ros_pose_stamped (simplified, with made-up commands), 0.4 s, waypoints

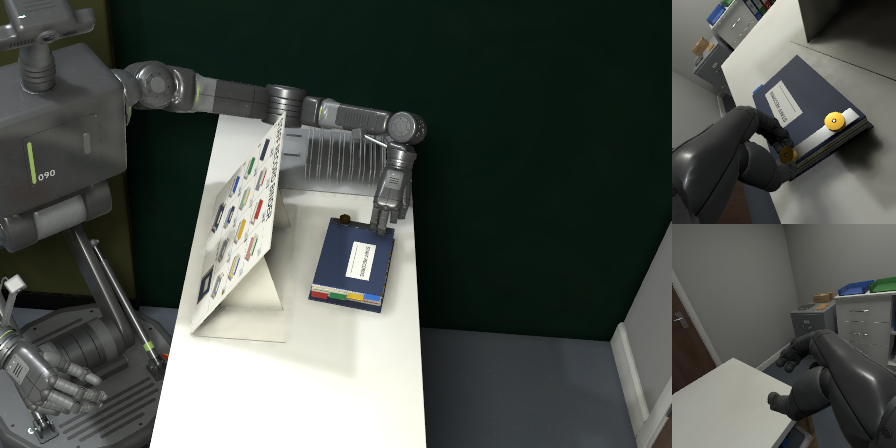R 589 -206 201, 46 71 -53, 89 -35 29, 35, tips 15 22 124, 24 72 125, 7 72 125, -10 40 66, -21 39 60. L 452 556 56, 0 0 -100, -60 80 0, 17, tips 15 -31 124, 23 -63 125, 6 -63 125, -10 -42 56, -22 -42 51. Base. Camera 1427 -524 1383, -53 51 -68, 63 77 9
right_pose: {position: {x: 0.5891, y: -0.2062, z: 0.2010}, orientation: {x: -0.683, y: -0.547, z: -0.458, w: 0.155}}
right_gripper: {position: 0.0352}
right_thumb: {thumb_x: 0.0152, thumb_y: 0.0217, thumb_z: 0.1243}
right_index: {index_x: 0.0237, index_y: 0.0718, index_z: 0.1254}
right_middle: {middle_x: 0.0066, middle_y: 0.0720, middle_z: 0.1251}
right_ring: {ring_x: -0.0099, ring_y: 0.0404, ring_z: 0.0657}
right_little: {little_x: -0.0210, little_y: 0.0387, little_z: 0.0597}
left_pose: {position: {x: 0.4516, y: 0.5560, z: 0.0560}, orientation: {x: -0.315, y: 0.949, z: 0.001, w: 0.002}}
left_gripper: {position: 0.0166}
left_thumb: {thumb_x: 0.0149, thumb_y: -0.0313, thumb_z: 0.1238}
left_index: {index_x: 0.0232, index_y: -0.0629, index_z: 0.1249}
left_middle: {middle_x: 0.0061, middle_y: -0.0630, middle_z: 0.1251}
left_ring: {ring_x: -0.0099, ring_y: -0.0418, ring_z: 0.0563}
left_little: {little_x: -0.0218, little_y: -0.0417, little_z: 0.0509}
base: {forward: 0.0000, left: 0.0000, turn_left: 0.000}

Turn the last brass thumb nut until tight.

right_pose: {position: {x: 0.5893, y: -0.2067, z: 0.2007}, orientation: {x: -0.683, y: -0.547, z: -0.459, w: 0.156}}
right_gripper: {position: 0.0350}
right_thumb: {thumb_x: 0.0153, thumb_y: 0.0218, thumb_z: 0.1243}
right_index: {index_x: 0.0235, index_y: 0.0721, index_z: 0.1254}
right_middle: {middle_x: 0.0066, middle_y: 0.0724, middle_z: 0.1251}
right_ring: {ring_x: -0.0099, ring_y: 0.0409, ring_z: 0.0648}
right_little: {little_x: -0.0207, little_y: 0.0386, little_z: 0.0598}
left_pose: {position: {x: 0.4513, y: 0.5559, z: 0.0557}, orientation: {x: -0.261, y: 0.965, z: 0.000, w: 0.001}}
left_gripper: {position: 0.0009}
left_thumb: {thumb_x: 0.0154, thumb_y: -0.0476, thumb_z: 0.1186}
left_index: {index_x: 0.0221, index_y: -0.0548, index_z: 0.1227}
left_middle: {middle_x: 0.0055, middle_y: -0.0543, middle_z: 0.1217}
left_ring: {ring_x: -0.0102, ring_y: -0.0415, ring_z: 0.0564}
left_little: {little_x: -0.0210, little_y: -0.0410, little_z: 0.0515}
base: {forward: -0.0001, left: 0.0003, turn_left: -0.001}
